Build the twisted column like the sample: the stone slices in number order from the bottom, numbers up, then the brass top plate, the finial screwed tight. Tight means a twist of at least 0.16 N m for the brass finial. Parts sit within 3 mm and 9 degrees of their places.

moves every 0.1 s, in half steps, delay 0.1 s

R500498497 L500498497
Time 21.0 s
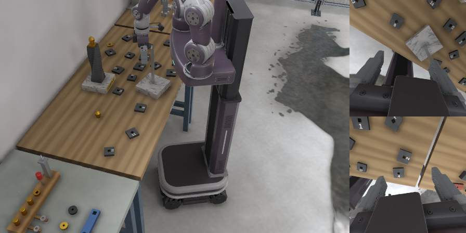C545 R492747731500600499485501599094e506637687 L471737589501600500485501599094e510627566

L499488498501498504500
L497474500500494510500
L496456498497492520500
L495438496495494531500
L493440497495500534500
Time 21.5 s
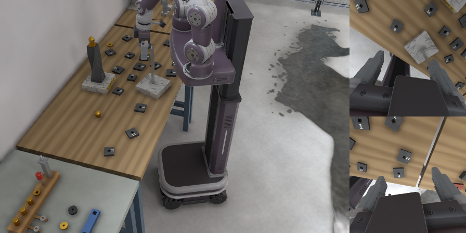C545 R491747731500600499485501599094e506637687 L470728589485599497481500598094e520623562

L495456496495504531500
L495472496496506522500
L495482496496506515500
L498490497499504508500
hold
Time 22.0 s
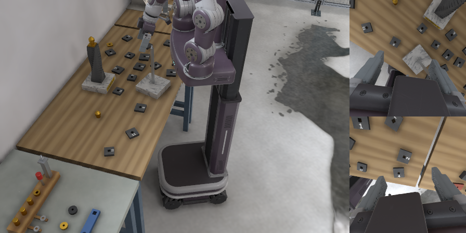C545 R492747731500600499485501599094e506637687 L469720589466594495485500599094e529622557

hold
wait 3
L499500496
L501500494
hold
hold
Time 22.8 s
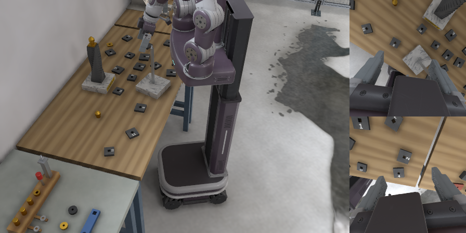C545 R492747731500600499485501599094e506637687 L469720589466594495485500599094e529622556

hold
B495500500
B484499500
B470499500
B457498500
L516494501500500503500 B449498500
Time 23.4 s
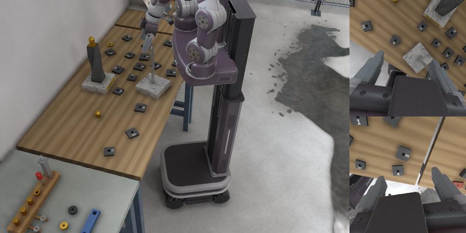C545 R499747732501600499485501599094e518637690 L476721590467594495485500599094e542622558

B447498501
B450498501
B459498500
L489502495 B472499500
B487500500
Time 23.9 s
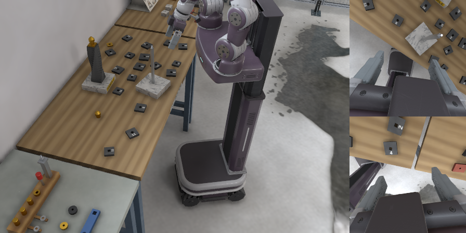C545 R528747738500600499485501599094e541637694 L506720596465594495485500599094e565622563

hold
hold
hold
hold
hold
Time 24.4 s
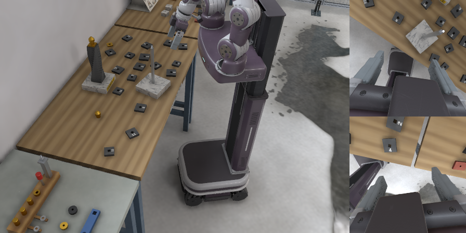C545 R527747737500600499485501599094e542637694 L504720595466594495485500599094e566622563

hold
hold
hold
hold
R487506489500506500500 L505502489501498494500
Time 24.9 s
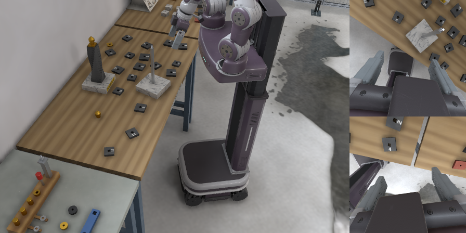C545 R528747737500600499485501599094e542637694 L505720595466594495485500599094e566622563

R474516482501516502500 L511504477502496486500
R460526475503532500500 L516510454504492478500
R451532469502546499484 L518514430504488472500
R443536462500552500500 L517514404505488476500
R436538460500554503500 L516512385503488483500
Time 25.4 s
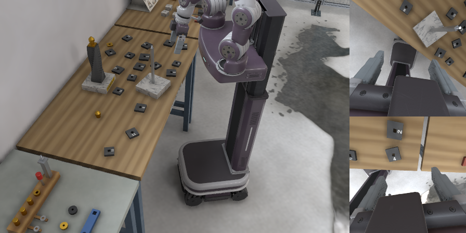C545 R518754731501600500514500599078e534640694 L509723584483599497478499598094e567621561

R432542458500552503500 L516512375501488487500
R431546456500550503500 L516512375500488490500
R423550452500548503500 L513510375498488494500
R416552449504544505500 L513510375496490495500
R420550454514526519500 L512512373497490492500
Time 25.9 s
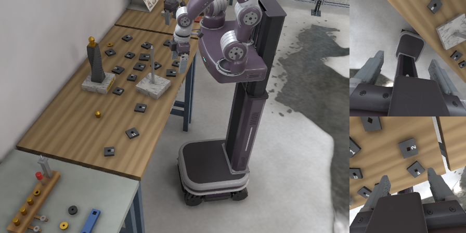C545 R498767719501600500559499581078e518649693 L513726551493600500468498595094e567621559

R425546461525508534500 L513512372497490492500
R434538464528492539500 L515510378496490495500
R441530463531482539500 L514508386496490495500
R441526463528474542500 L512506405496492495500
R451526466524464540500 L511506423496494495500
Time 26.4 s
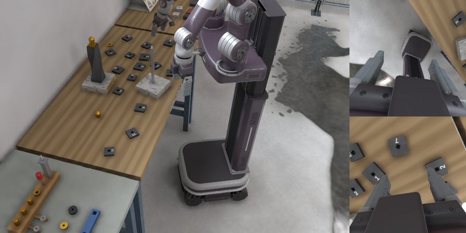C545 R478780708466591523556499583078e509659687 L516729517498600501459498591094e556624548

R453526462521460539500 L509504447498494497500
R458528456517460537500 L505502466
R468540439508456529500 L503500483
R476550426505456516500
R479552434501468509500
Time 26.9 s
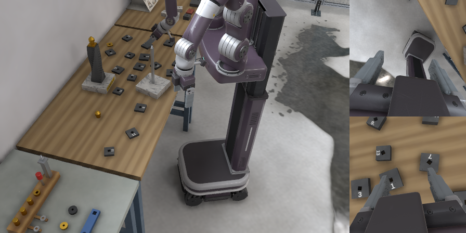C545 R468789696437576516524500597078e503677687 L517729508499600501456499590094e554625544

R479550451500482503500
R482538468
R487524482501496502500
R495510494
hold
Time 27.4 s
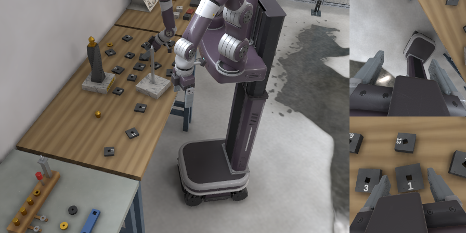C545 R463800686434574508512500599078e498687683 L517730508500600500457499590094e554625544

hold
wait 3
R503498500 L503498500
L504498502
hold
hold
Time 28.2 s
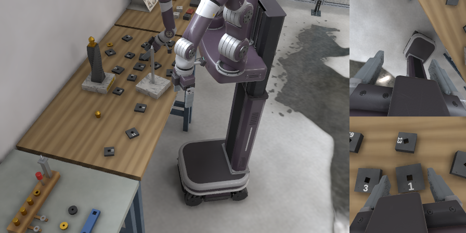C545 R463799686434574508512500599078e499687683 L517729509500600500457500590094e554625544

hold
R492512503
R485526506500502500500
R488522504
R496510501
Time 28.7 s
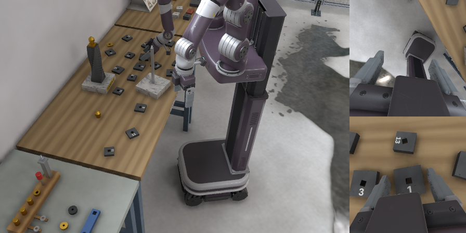C545 R460804687434574509512500599078e497691683 L517729509500600500457500590094e554625544

hold
hold
R503498500498500501472
hold
R500498500500500500500
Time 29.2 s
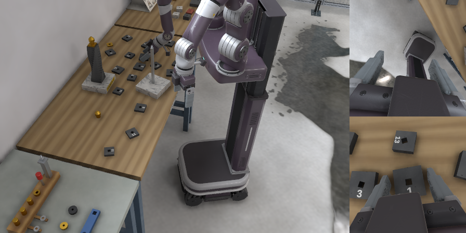C545 R460804687433574508513500599059e497692683 L517729509500600500457499590094e554625544

hold
hold
hold
R503476500
R504452495500496500500
R508426470500484500500
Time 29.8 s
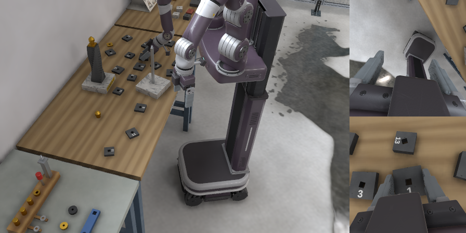C545 R460799686434574508511500599059e498687683 L517729509500600500457500590094e554625544

R512408442500470500500
R514402421500460500500 L503498498500500500500
R517404411498454501500
R518406408498452501500
R519404410498450501500
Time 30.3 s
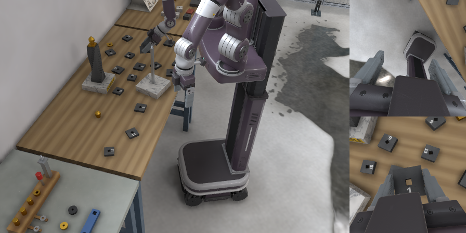C545 R464776668435575487480500598059e505661674 L517729508500600500457500590094e554625544

R521402413498452501500
R521402416498454501500
R522400418498454501500
R523396419497456500500
R523396422497456500500
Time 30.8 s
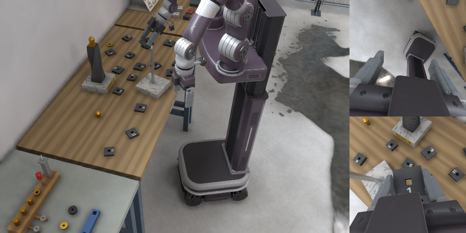C545 R469749645446575461441499581059e520636662 L517729509500600500457500590094e554625544

R524400424497458500500
R526420417497462500500
R527444411498464501500
R523482419498474501500
R519512434497486500500
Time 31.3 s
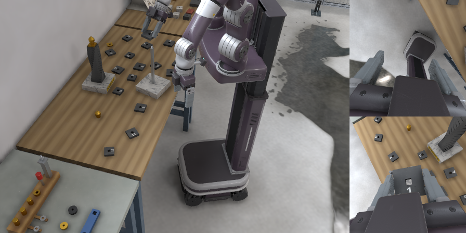C545 R476729621464575444416499554059e532626653 L517729508500600500457500590094e554625544

R513520453497492500500
R511514470
R508506487500498500500
hold
hold
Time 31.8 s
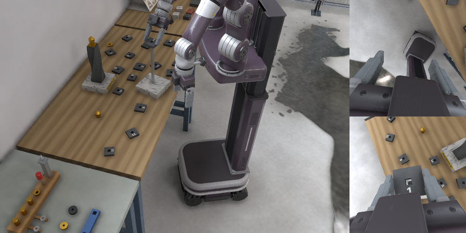C545 R478732613466575443414500551059e530628650 L517729508500600500457500590094e554625544

hold
R500506500498502501500
R497516500497504502500
R498522501
R502524503
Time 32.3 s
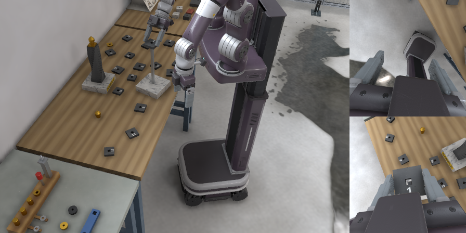C545 R478736613464574442415500553059e527630650 L517729508500600500457500590094e554625544

R503528500
R501536502
R500572500
R497598500
R497612500
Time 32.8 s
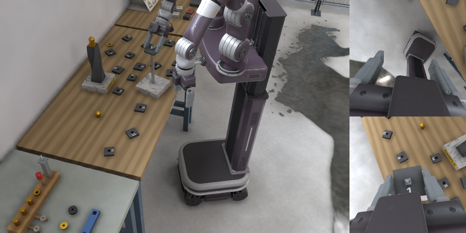C545 R478749613465573442415500552059e513642649 L518729509500600500457500590094e554625544

R497620500
R497622500
R497618500
R497608500
R497590500
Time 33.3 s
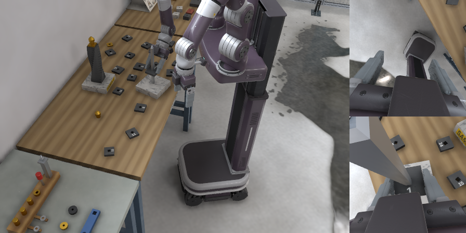C545 R478785613465573442415500552059e495674647 L517729509500600500457500590094e554625544

R497562500
R497536500502502499517 L500500500
R497514500
R500504500500500500500
hold
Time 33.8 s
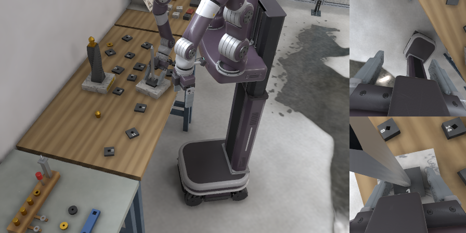C545 R478795613464574442415500553076e492684647 L517730508500600500457500590094e554625544

hold
hold
hold
R511486515
R521472536500502500500
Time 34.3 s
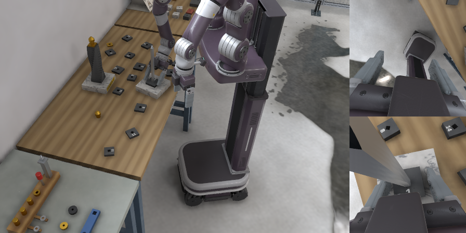C545 R478795614464573442415500553076e493683648 L517729508500600500457500590094e554625544

R527468572500512500500
R529474602500524500500
R522492622500538500500
R513508631502548499500
R511514635502552499500
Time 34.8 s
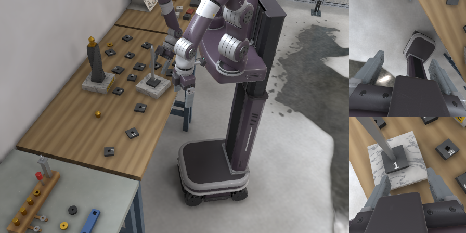C545 R484789639452573451429500570076e499680675 L517729509500600500457499590094e554625544

R514514635502554499500
R518510635502554499500
R524508636502554499500
R528506635502554499500
R534504636502554499500
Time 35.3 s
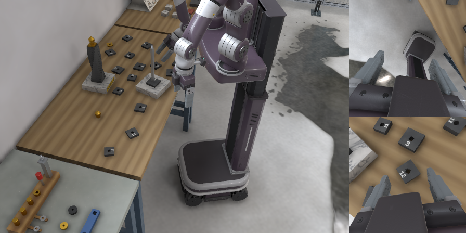C545 R488792676435573480472501596076e518682701 L517729509500600500457500590094e554625544

R540500634502552499500
R544498629502552499500
R544500626500550497500
R541504618500546497500
R528514601502540499500
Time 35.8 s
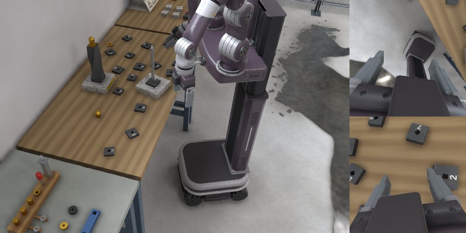C545 R499793711434574512519501598076e536681713 L517729509500600500457500590094e554625544

R515526575502530499500
R505526548502518499500
R499522526502510499500
R498512511502506499500
hold
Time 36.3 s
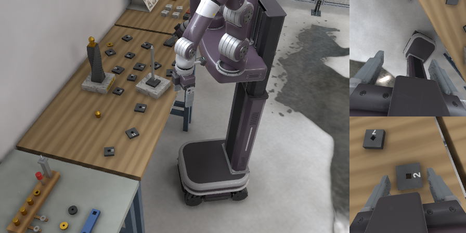C545 R501799726438574525537500593076e537687715 L517729509500600500457500590094e554625544

hold
hold
hold
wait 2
R500498497
hold
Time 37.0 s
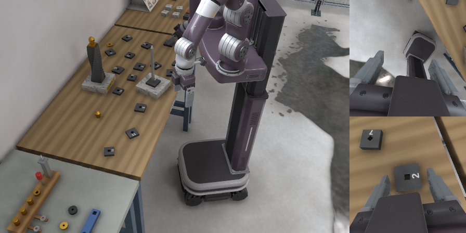C545 R501799726438574526538500592076e536687715 L517729509500600500457500590094e554625544

hold
hold
R488516501
R476532505500502500500
R481524504
R493510500
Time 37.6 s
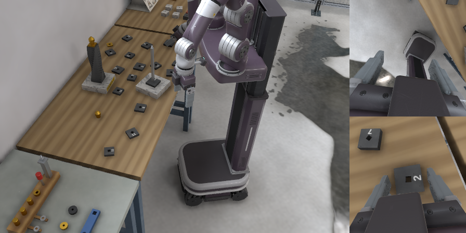C545 R498804727438574526539500592076e533692715 L517729509500600500457500590094e554625544

R500502500500500500500
R502498499
hold
R502498499500500500473
hold
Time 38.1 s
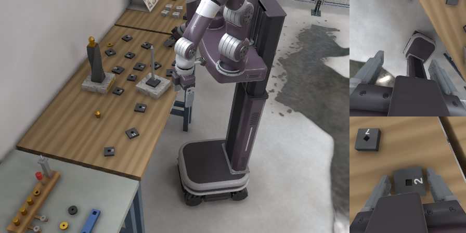C545 R497804727438574526539500592076e533692715 L517729509500600500457500590094e554625544

hold
hold
hold
hold
R500478497
R499454491500496500500
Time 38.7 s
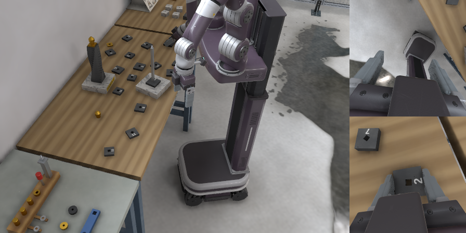C545 R497803727438574526539500592059e533690715 L517729509500600500457500590094e554625544

R489432461500480500500
R482420424500462500500
R477420400500450500500
R475426390498444501500
R474430388498442501500
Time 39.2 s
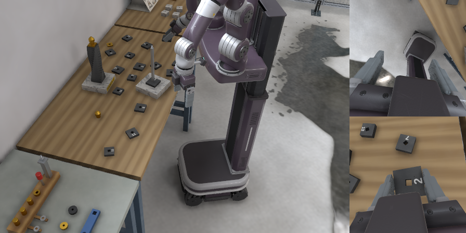C545 R493782707434575504505499600059e530670707 L517729509500600500457500590094e554625544

R475430387498440501500
R477430386497442502500
R480428386497444502500
R481426388498444501500
R484426388498446501500
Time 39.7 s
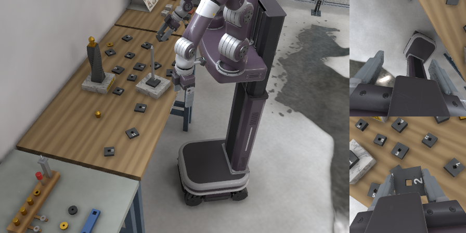C545 R486763676442575469453500588059e523650691 L517729509500600500457500590094e554625544

R485426390497452502500
R484424393497454502500
R487420396498458501500
R488418398498462501500
R491416398497468502500
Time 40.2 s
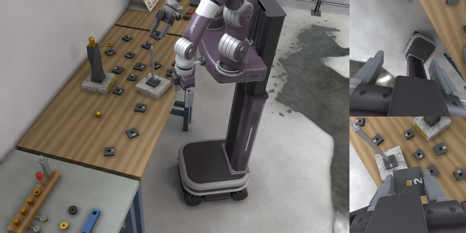C545 R482740644460575448421500561059e526632668 L517729509500600500457500590094e554625544

R490420401496472501500
R491436398497474500500
R489458399498476501500
R489490414497484502500
R491516433496492501500
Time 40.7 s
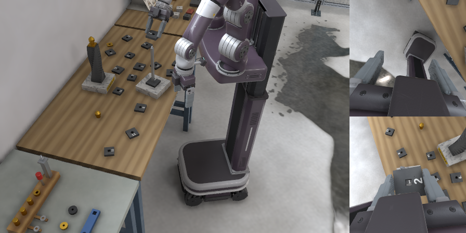C545 R479729620470575441411500545059e531626654 L517729508500600500457500590094e554625544

R493518453497496500500
R496512471
R499506486498498501500
hold
hold
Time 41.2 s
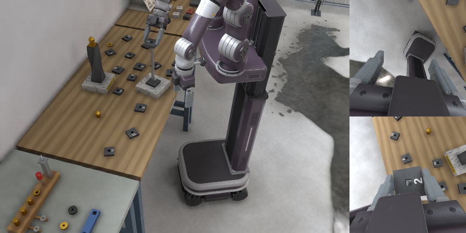C545 R478733612472574439410501543059e527628651 L517729508500600500457500590094e554625544

hold
hold
R501498502
R502498503
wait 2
R501498502
hold
R501500502
R504506502500498500500e498506501
